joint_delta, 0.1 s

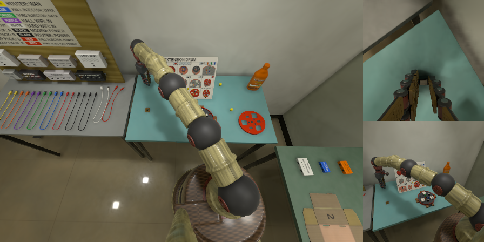R joints -26 72 6 29 0 72 -27, 801 370 28, 0 0 -100, 80 -60 0, 18. Torso joints 76. Base. Camera 44 191 859, 45 -4 -89, -8 -100 0

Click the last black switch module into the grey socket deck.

R500499497499500505500490 B500500500
